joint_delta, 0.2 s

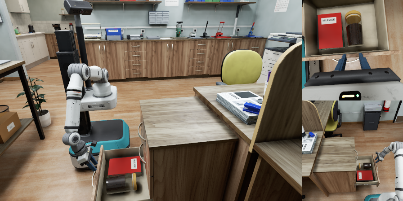R joints 99 66 82 36 42 52, 53 -599 199, 40 1 -92, 0 -100 -1, 39. Torso joints 216. Camera 272 -1392 955, 13 90 -41, 99 -15 -1

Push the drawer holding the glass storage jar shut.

R567524491577582378464
